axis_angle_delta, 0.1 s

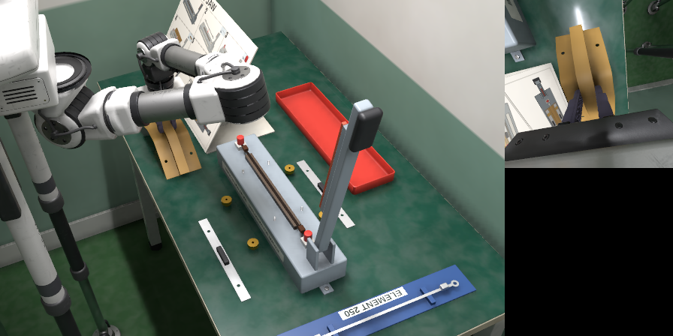R 440 190 82, -1 1 -100, -99 -16 0, 24. Base. Camera 359 -1028 1055, 17 71 -69, 96 -27 -3

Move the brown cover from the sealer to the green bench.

position: -0.1 -0.1 -3.0; rotation: 0.60 -0.78 0.15 0.2; gripper: 1.7
base: 0.0 0.0 0.0
